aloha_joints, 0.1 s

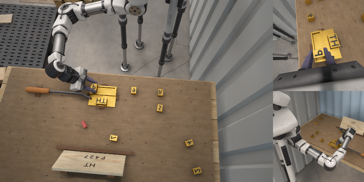R joints 71 74 -80 105 -67 94 -74, 656 -34 859, -22 56 -80, 93 37 0, 36. Torso joints 576. Base. Camera 923 332 1878, -31 -15 -94, -44 90 0
[1.234, 1.288, -1.402, 1.840, -1.163, 1.649, -1.289, 0.32, 0.576, 0.000, 0.000, 0.000]

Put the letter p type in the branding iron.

[1.238, 1.278, -1.413, 1.836, -1.175, 1.646, -1.302, 0.23, 0.576, 0.000, 0.000, 0.000]
